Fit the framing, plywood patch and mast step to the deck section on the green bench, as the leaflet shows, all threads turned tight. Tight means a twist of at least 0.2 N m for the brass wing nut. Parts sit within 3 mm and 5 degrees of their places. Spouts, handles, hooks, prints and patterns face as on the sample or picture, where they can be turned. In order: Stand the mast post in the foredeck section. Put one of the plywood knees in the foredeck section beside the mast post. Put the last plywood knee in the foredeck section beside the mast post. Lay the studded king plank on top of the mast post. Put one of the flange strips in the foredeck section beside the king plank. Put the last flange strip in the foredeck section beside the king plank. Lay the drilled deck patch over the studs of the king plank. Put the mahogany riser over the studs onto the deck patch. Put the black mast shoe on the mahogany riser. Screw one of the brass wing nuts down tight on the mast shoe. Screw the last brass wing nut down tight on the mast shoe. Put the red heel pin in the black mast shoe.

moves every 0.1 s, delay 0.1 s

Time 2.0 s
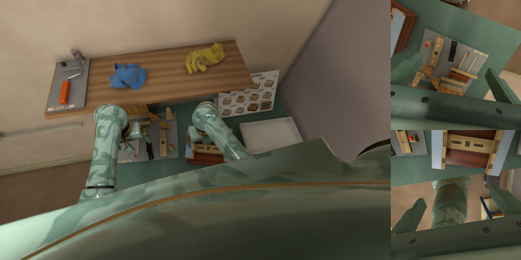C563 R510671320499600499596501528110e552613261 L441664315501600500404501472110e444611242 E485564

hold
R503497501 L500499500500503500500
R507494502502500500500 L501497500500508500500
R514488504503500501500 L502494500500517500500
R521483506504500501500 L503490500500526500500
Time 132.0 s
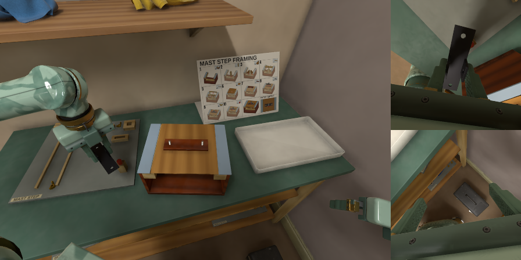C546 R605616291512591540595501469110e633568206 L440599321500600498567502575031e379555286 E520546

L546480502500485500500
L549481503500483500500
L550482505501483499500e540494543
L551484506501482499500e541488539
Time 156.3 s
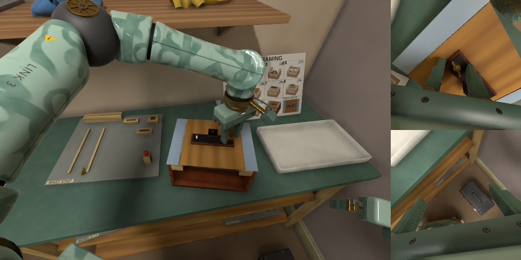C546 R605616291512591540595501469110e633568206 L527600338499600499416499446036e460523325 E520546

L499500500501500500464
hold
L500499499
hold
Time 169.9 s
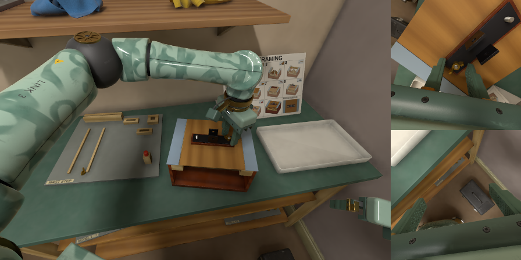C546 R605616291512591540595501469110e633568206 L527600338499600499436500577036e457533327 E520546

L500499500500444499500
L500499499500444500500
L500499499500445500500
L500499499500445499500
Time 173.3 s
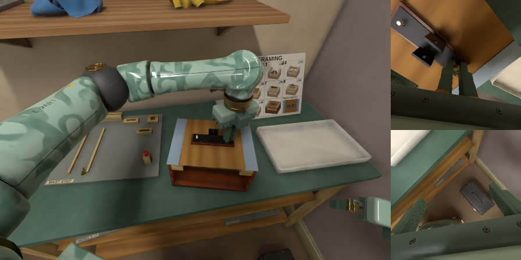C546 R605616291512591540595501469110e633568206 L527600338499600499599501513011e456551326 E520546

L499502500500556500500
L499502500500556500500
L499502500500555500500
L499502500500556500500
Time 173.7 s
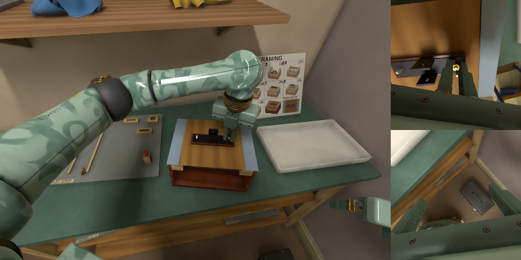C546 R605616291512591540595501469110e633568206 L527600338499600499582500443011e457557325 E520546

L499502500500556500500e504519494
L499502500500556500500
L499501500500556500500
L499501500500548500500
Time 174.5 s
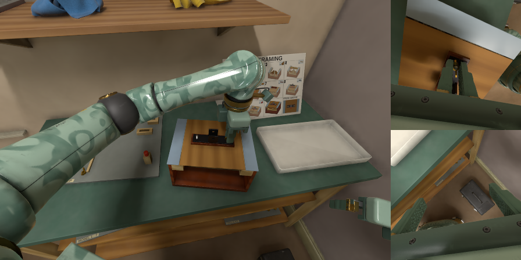C546 R605616291512591540595501469110e633568206 L527600338499600499508499400011e459563323 E520546

hold
L499501500500522500500
L499502500500541500500e504515494
L499502500500533500500
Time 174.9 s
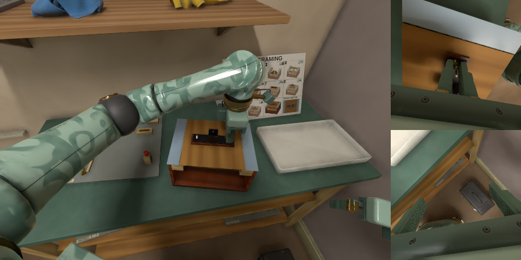C546 R605616291512591540595501469110e633568206 L527601338500600500480499402011e459565322 E520546

hold
hold
hold
L500504500500514500500
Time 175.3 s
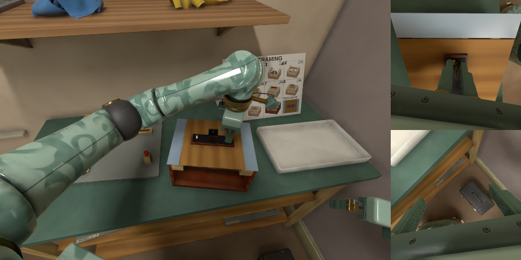C546 R605616291512591540595501469110e633568206 L527601338500600500470500405011e460566322 E520546

L500505500500523500500
L499505500500518500500
hold
hold
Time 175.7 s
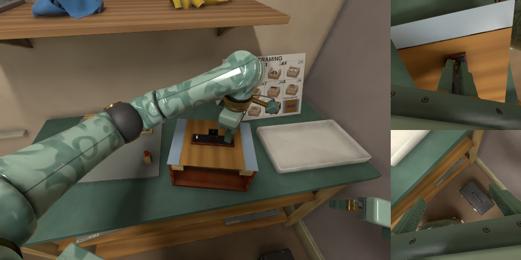C546 R605616291512591540595501469110e633568206 L527601338500600500451500413011e460568322 E520546

L499502500500502500525
L500500500
L500498499500502500500
hold
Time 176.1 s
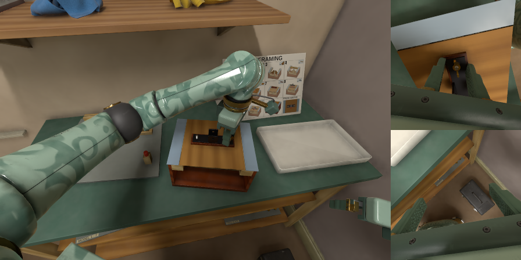C546 R605616291512591540595501469110e633568206 L527601338500600500450499413036e460567321 E520546

hold
hold
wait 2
L500497500
L500494500500499500500
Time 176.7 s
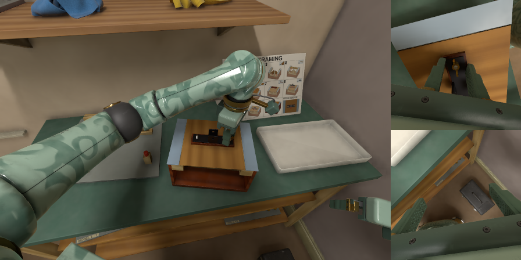C546 R605616291512591540595501469110e633568206 L527600338500600500449499414036e460567321 E520546

L499489500500498500500
L498485499500495500500
L494482499501488500500
L488481499502481499506
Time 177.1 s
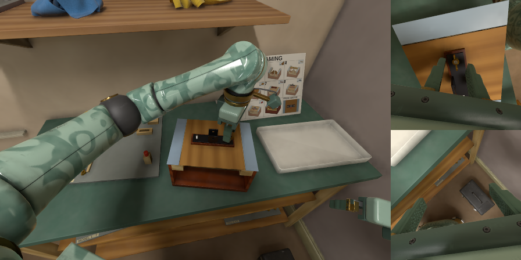C546 R605616291512591540595501469110e633568206 L525593338500600501461501408036e459561324 E520546

L479483499503472499500
L471487498503464499500
L463493496501458498500
L456500495500456498500
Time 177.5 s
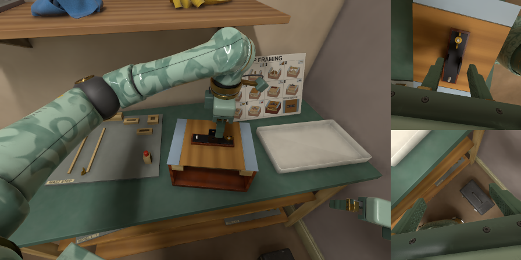C546 R605616291512591540595501469110e633568206 L514589337500600505508504400042e444553327 E520546

L451506495499456499500
L449509494498456499500e448497493
L449512494497458498500
L448514493497460499500
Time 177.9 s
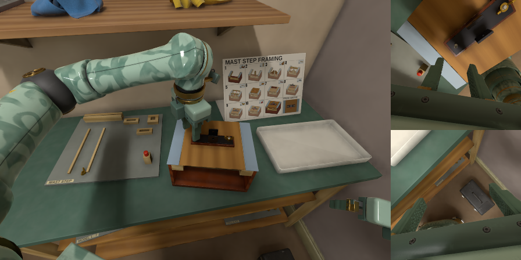C546 R605616291512591540595501469110e633568206 L493593334500600503566502425042e422551323 E520546

L447515494498461500500
L448515494498461500500
L448515495498462500500
L448516495499462500500
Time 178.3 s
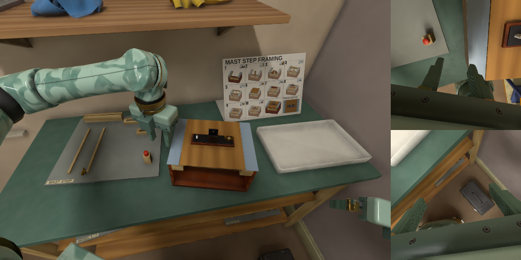C546 R605616291512591540595501469110e633568206 L471599331500600500597500475042e401550313 E520546

L448516496499462500500
L448516496499463500500
L449516496500463500500
L449516497500462501500
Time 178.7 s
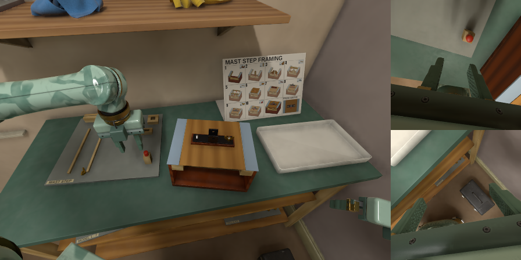C546 R605616291512591540595501469110e633568206 L446607329501600500592500538042e384547296 E520546

L449517497499462501500
L449517497500461500500
L449518497500460500500
L450519497500459500500
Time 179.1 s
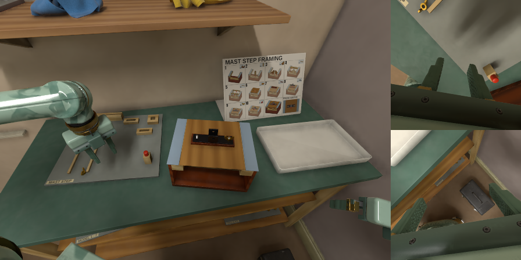C546 R605616291512591540595501469110e633568206 L427614327501600499561500579042e374542281 E520546

L454521498500457501500
L458522498500457501500
L466520498500462500500
L474517498500468500500
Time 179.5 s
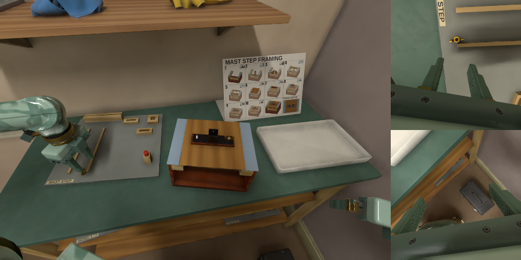C546 R605616291512591540595501469110e633568206 L409623326501600499503501600042e371538273 E520546

L483513499500476500500
L491509499500485500500
L496504499500493500500
L499501500
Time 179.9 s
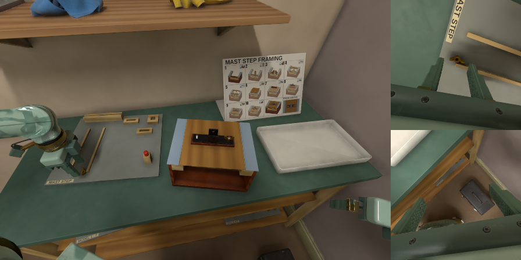C546 R605616291512591540595501469110e633568206 L404628326501600499477502597042e371537272 E520546

hold
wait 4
L501499500
hold
hold
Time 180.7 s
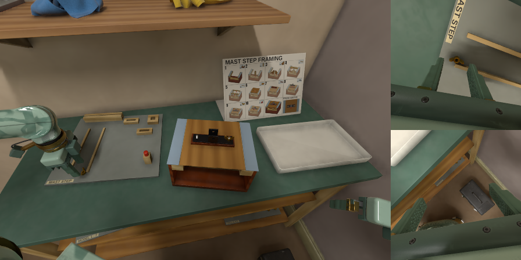C546 R605616291512591540595501469110e633568206 L404628326501600499477501597042e371537272 E520546

hold
L500504500
L499508500
L499512500
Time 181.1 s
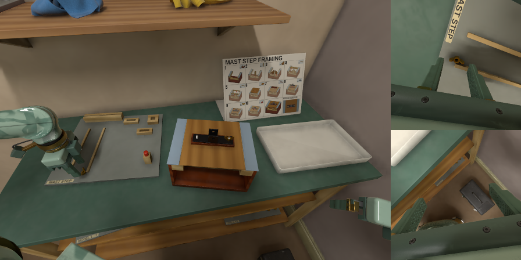C546 R605616291512591540595501469110e633568206 L404630326501600499477501597042e371538273 E520546

L499515500
L499513500
L500509499
hold
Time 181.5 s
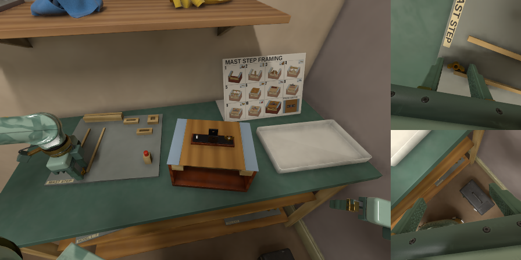C546 R605616291512591540595501469110e633568206 L404635326501600499477502597042e372540275 E520546

L500501500
hold
L500500500500500500497
L500500499500500500496
L500499499500500500497
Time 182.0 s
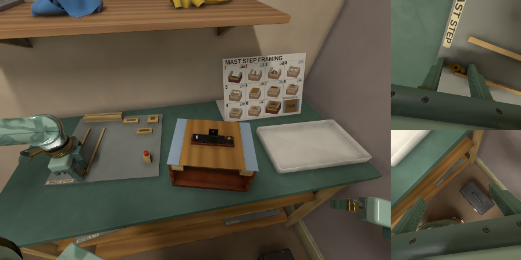C546 R605616291512591540595501469110e633568206 L404635326501600499477501597038e372540275 E520546

hold
L500500500500500500497
hold
L499500500500500500497
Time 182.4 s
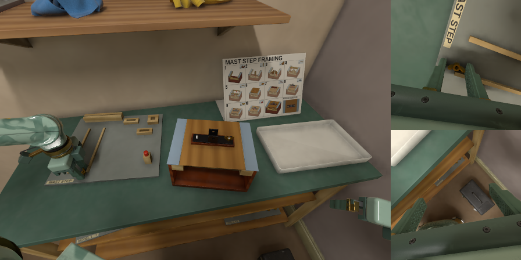C546 R605616291512591540595501469110e633568206 L404635326501600499477502597033e372540275 E520546

hold
L500499500500500500497
hold
hold
hold
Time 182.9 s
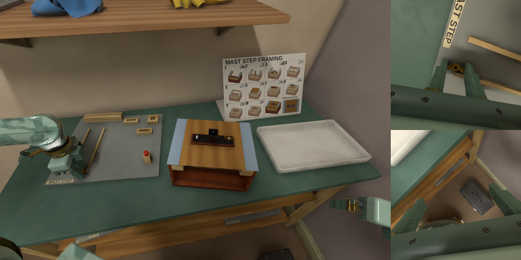C546 R605616291512591540595501469110e633568206 L404635326501600499477502597029e372540275 E520546

L501497499
L503493499
L508486501500502500500
L516481502500504500500
L526476502500507500500
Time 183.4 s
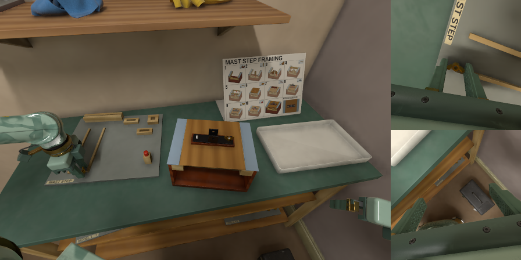C546 R605616291512591540595501469110e633568206 L406631326501600499479502598029e372539275 E520546

L535473503500508500500
L542474504500508500500
L547476505500508500500
L550478505500509500500
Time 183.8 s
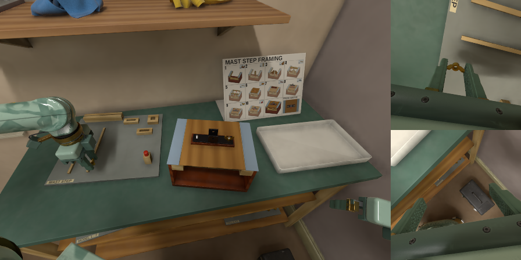C546 R605616291512591540595501469110e633568206 L425619329500600499492501600029e374543281 E520546

L550479505500509500500e518512532
L550479505500508500500
L550479505500508500500
L551481505500508499500
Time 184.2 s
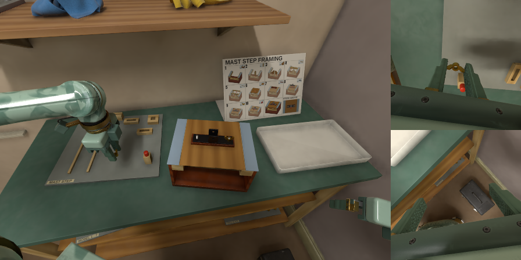C546 R605616291512591540595501469110e633568206 L446610331499600499506501600029e384548296 E520546

L551481506500508499500
L551481506500508500500
L551482506500508500500
L551482505500508500500
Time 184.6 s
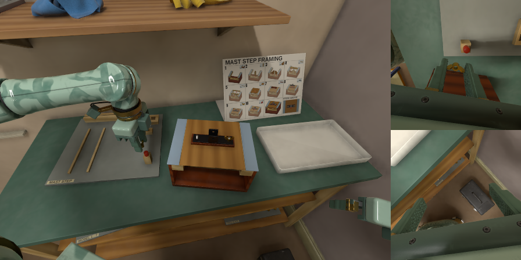C546 R605616291512591540595501469110e633568206 L466603334499600499516501599029e400550312 E520546

L551483506500509500500
L550485506500509499500
L549487506500509499500
L544491505500509500500
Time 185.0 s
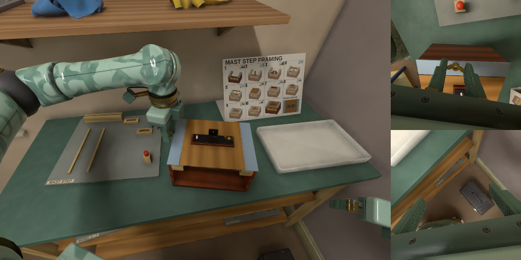C546 R605616291512591540595501469110e633568206 L487596337499600499529501596029e420547323 E520546

L537496504501508500500
L525500503501507499500
L515502502500505499500
L507502500
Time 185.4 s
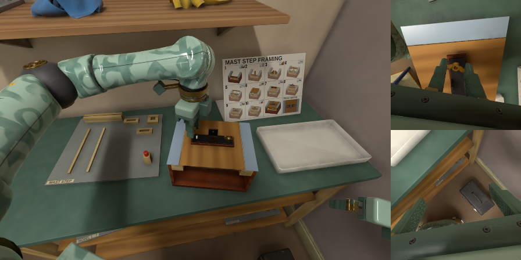C546 R605616291512591540595501469110e633568206 L502595340499600499541501591029e432547326 E520546

hold
hold
hold
hold
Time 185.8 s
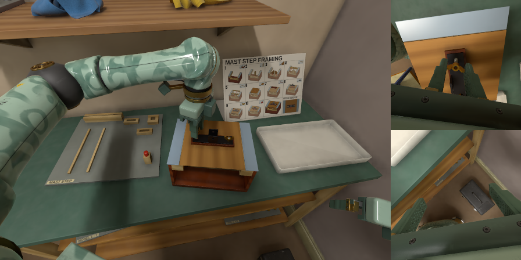C546 R605616291512591540595501469110e633568206 L503595339499600499541501591029e432548326 E520546

hold
L499500500
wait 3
L500501500
L499503500
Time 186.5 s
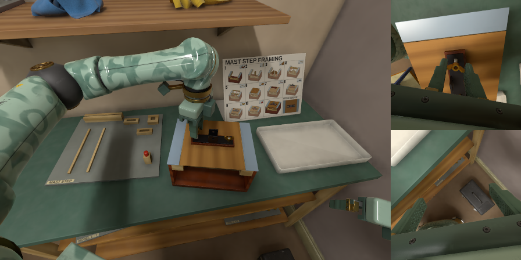C546 R605616291512591540595501469110e633568206 L502596340499600499541501591029e432548326 E520546

L499504500
L500505500
L500505500
L500505499
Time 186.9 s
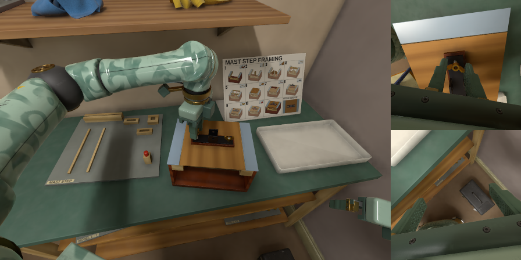C546 R605616291512591540595501469110e633568206 L502598340499600499541501591029e432550326 E520546

L500505499
L500498500
L500495500
hold
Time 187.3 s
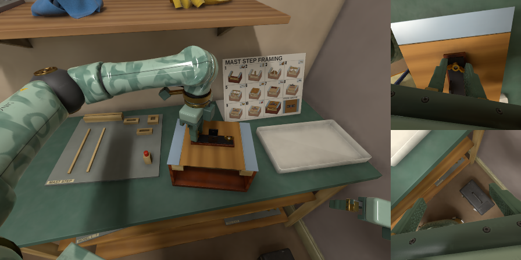C546 R605616291512591540595501469110e633568206 L502598340499600499541501591029e432549326 E520546

hold
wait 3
L499500499
hold
hold
